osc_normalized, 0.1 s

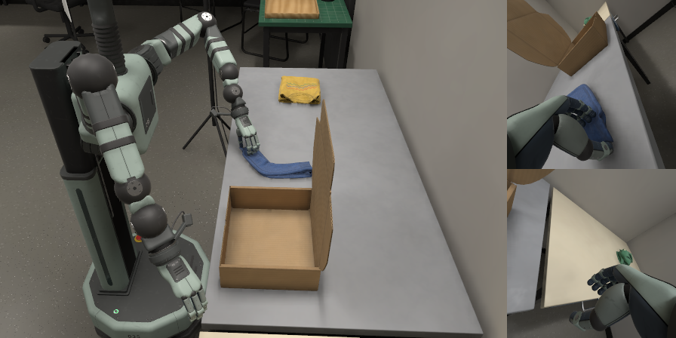R 335 -583 921, 0 1 -100, 69 -72 0, 50, tips 13 8 104, 17 70 105, 3 71 105, -11 71 102. L 410 137 794, 3 -6 -100, -56 83 -7, 47, tips 13 -9 105, 17 -68 105, 4 -68 105, -11 -69 102. Base. Camera 488 -1108 1702, -3 78 -63, 100 4 0

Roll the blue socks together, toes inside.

[0.000, 0.000, 0.000, 0.000, 0.000, 0.000, -0.23, 0.000, 0.000, 0.000, 0.000, 0.000, 0.000, 0.000, 0.000, 0.000, 0.000, 0.000, 0.000, 0.004, -0.004, 0.000, 0.000, 0.000, 0.000, 0.14, 0.000, -0.046, -0.006, 0.000, 0.027, 0.000, 0.000, 0.014, 0.000, 0.000, 0.008, 0.000, 0.000, 0.000, 0.000]
